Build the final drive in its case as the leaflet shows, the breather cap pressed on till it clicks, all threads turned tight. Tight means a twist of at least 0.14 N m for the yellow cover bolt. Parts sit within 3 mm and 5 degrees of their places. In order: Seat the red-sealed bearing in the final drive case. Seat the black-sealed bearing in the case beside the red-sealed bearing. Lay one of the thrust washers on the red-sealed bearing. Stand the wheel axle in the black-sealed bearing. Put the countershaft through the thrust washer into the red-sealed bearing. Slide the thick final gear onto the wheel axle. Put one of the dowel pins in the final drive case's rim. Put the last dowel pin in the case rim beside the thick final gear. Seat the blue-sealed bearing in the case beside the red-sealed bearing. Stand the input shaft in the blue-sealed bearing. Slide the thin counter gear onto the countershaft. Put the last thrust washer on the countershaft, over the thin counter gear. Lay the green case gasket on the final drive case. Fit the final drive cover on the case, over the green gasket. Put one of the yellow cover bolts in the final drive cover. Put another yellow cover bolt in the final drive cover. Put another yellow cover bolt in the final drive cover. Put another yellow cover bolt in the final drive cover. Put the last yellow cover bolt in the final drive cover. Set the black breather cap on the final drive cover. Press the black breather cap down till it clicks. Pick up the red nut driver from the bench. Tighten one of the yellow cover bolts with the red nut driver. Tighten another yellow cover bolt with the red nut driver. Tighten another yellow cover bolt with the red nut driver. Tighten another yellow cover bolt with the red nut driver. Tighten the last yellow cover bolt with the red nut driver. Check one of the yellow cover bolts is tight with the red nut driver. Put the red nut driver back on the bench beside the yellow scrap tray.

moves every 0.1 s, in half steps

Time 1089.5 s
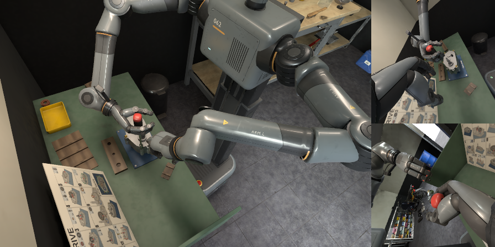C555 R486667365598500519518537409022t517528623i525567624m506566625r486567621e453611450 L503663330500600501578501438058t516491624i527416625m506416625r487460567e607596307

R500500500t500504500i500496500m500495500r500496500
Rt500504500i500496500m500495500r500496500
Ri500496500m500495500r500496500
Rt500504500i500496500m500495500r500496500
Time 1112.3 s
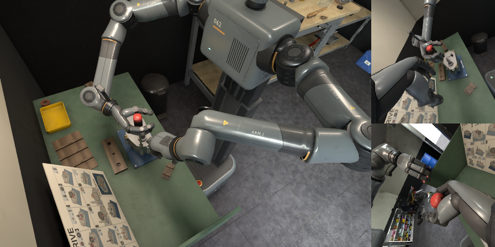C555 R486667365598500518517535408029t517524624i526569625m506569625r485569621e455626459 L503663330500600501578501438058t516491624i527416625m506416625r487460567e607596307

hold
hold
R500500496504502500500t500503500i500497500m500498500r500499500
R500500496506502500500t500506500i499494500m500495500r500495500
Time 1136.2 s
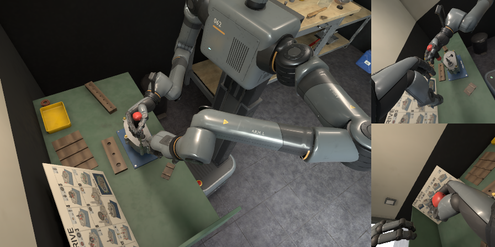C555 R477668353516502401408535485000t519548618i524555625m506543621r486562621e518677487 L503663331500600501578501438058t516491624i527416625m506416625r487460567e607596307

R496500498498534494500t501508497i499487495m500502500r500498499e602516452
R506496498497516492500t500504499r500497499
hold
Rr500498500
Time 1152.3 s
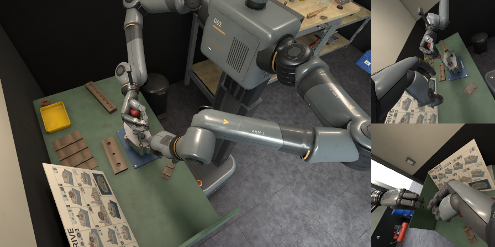C555 R484662357579509440440532427000t510548617i523546623m506557627r487553620e462631491 L503663331500600501579501438058t516491624i527416625m506416625r487460567e607596307

hold
hold
hold
hold
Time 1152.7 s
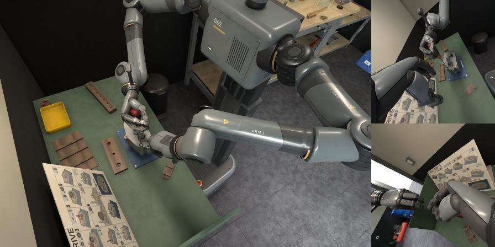C555 R484662357579510439440533427000t510549617i523546623m506557627r487553620e462631491 L503663331500600501578501438058t516491624i527416625m506416625r487460567e607596307

hold
hold
hold
hold
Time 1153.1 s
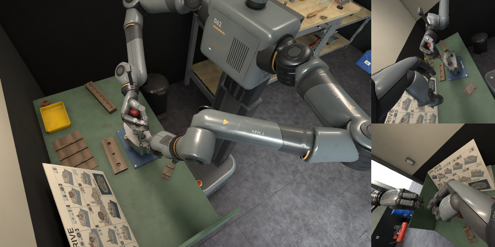C555 R484662357579510439440533427000t510548617i523546623m506556626r487553620e462631491 L503663331500600501578501438058t516491624i527416625m506416625r487460567e607596307

Rt502500501i500501501
Rt502501500
Ri500499500
Ri500499500
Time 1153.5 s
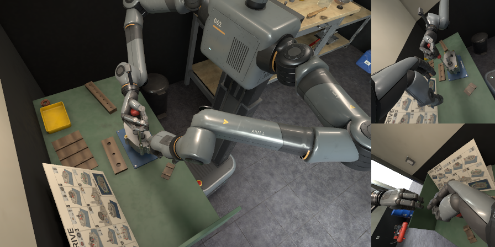C555 R484662357579509439440533427000t510548617i523547624m506557627r487553620e462631491 L503663331500600501578501438058t516491624i527416625m506416625r487460567e607596307

hold
hold
Rt503502500
hold
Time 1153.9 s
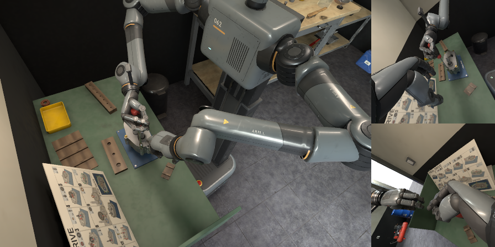C555 R484662357579509440440532427000t510548617i523544623m506557627r487553620e462631491 L503663331500600501579501438058t516491624i527416625m506416625r487460567e607596307

hold
hold
hold
hold
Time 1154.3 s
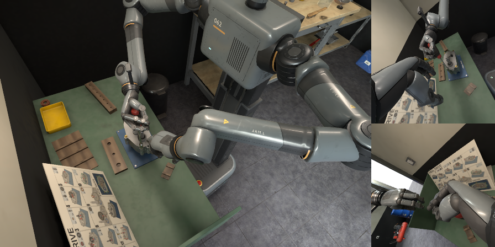C555 R484662357579510440440533427000t510549617i523544623m506558627r487553620e461630491 L503663331500600500578501438058t516491624i527416625m506416625r487460567e607596307

hold
hold
hold
hold
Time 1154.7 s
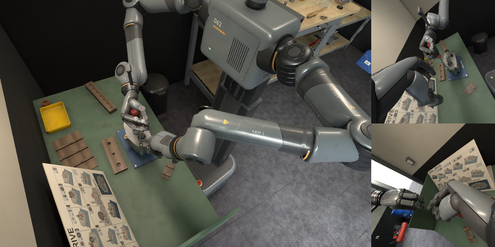C555 R484662357579510440440533427000t511549617i523544623m506557627r487553620e461631491 L503663331500600501578501438058t516491624i527416625m506416625r487460567e607596307

Rt502501499
Rt501499501i500504502m500493497
Rt502502499i500503501m500492496
hold
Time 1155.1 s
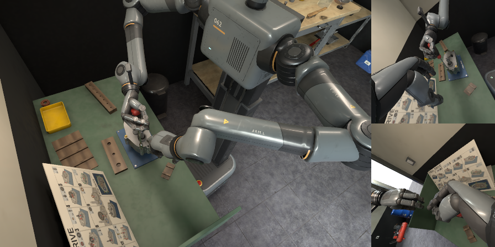C555 R484662357579510439440532427000t510547617i523546623m506556627r487553620e462631491 L503663331500600500578501438058t516491624i527416625m506416625r487460567e607596307

Rm500493496
Rt502499501i500502501m500493497
Rt502501500i500501500m500492496
hold
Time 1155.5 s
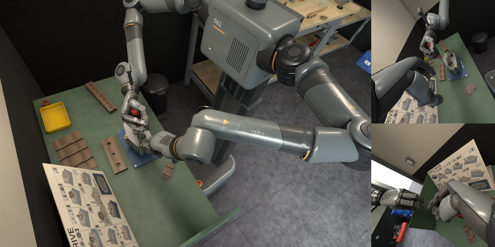C555 R484662357579510439440533427000t510547617i523547624m506556627r487553620e462631491 L503663331500600501578501438058t516491624i527416625m506416625r487460567e607596307

Rm500493496
hold
Rt502502500
hold
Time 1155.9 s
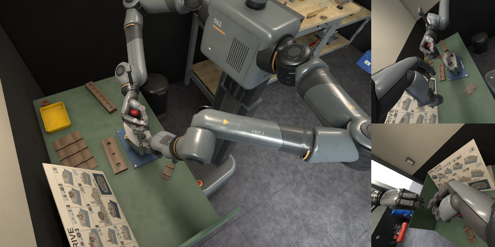C555 R484662357579509439440533427000t510548617i523547623m506557627r487553620e462631491 L503663331500600501578501438058t516491624i527416625m506416625r487460567e607596307

hold
Ri500499500
hold
hold
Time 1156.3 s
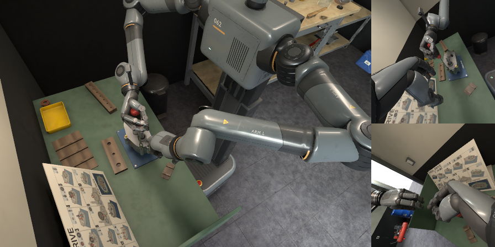C555 R484662357579509439440532427000t510548617i523547624m506557627r487553620e462631491 L503663331500600501578501438058t516491624i527416625m506416625r487460567e607596307

hold
hold
hold
hold
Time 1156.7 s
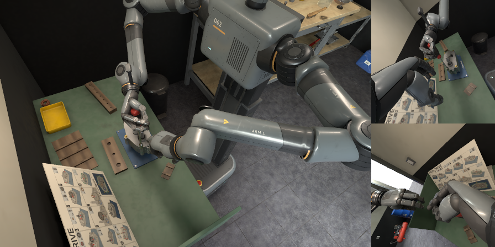C555 R484662357579509440440532427000t510548617i523545623m506557627r487553620e462631491 L503663331500600501579501438058t516491624i527416625m506416625r487460567e607596307

hold
Rt502500500i500502501
Rt502501500
Rt502502500i500501500
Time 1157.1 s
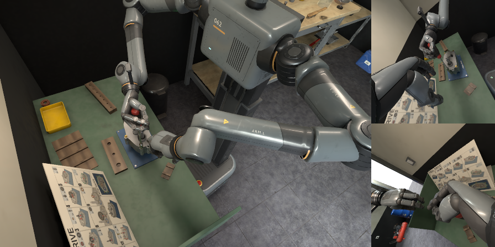C555 R484662357579510440440533427000t510548617i523546623m506556627r487553620e461630491 L503663331500600501578501438058t516491624i527416625m506416625r487460567e607596307

hold
hold
hold
hold
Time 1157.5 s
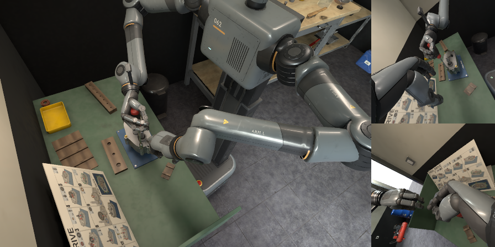C555 R484662357579510439440532427000t510549617i523546623m506557627r487553620e462631491 L503663331500600501578501438058t516491624i527416625m506416625r487460567e607596307

hold
hold
Rt502499501i500502501m500493496
Rt502501500i500501501m500492496
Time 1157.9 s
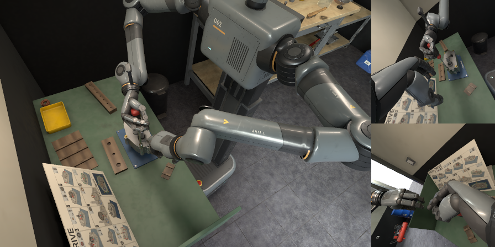C555 R484662357579510440440532427000t510548617i523546623m506557627r487553620e462631491 L503663331500600501578501438058t516491624i527416625m506416625r487460567e607596307

Rt502502500
hold
hold
hold
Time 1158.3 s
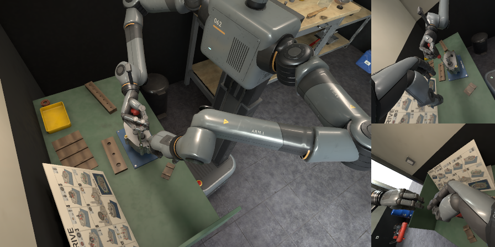C555 R484662357579510439440533427000t510548617i523546624m506557627r487553620e461630491 L503663331500600501578501438058t516491624i527416625m506416625r487460567e607596307

hold
hold
hold
Rm500493496
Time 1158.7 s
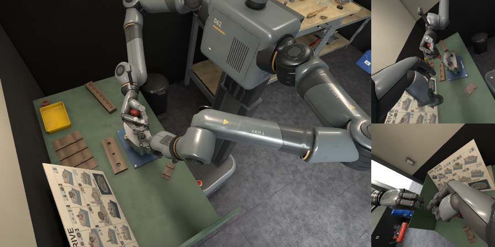C555 R484662357579510439440533427000t510548617i523546623m506557627r487553620e462631491 L503663331500600501578501438058t516491624i527416625m506416625r487460567e607596307

hold
hold
hold
hold
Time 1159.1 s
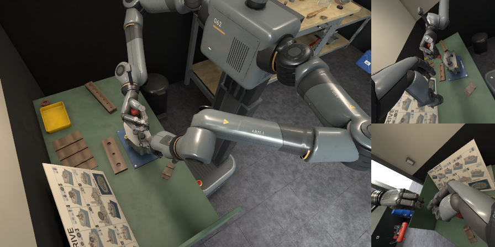C555 R484662357579510439440532427000t510549617i523546623m506557627r487553620e462631491 L503663331500600501578501438058t516491624i527416625m506416625r487460567e607596307

hold
hold
Rm500492496
hold
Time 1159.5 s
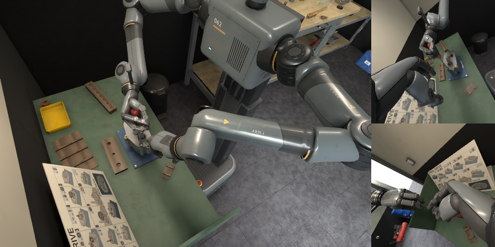C555 R484662357579510440440532427000t510548617i523545623m506557627r487553620e461630491 L503663331500600501579501438058t516491624i527416625m506416625r487460567e607596307

hold
hold
hold
hold
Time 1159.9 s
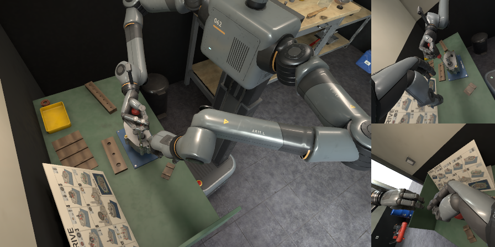C555 R484662357579510440440533427000t510548617i523546623m506557627r487553620e461630491 L503663331500600501578501438058t516491624i527416625m506416625r487460567e607596307

hold
R500500498500500500500
hold
hold
